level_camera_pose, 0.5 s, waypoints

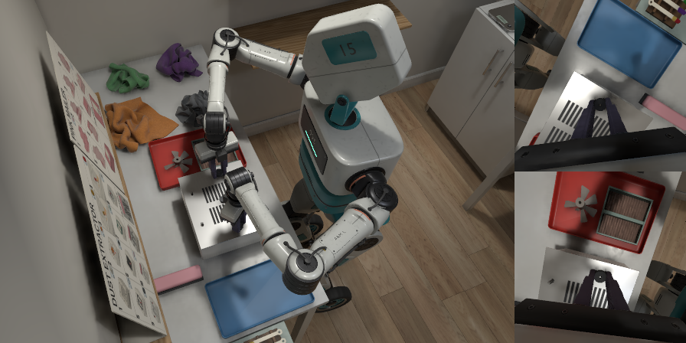R -92 1249 816, 0 100 0, 89 0 46, 25. L -19 1248 622, 0 100 0, -49 0 -87, 25. Base. Camera 1386, 3 84 55, 100 -3 0
R477812454500600500589500546025 L495812405500600500451500413025 B500500500

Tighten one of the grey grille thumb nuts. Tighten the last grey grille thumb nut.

R477812454500600500588500547043 L495812405500600500451500413043
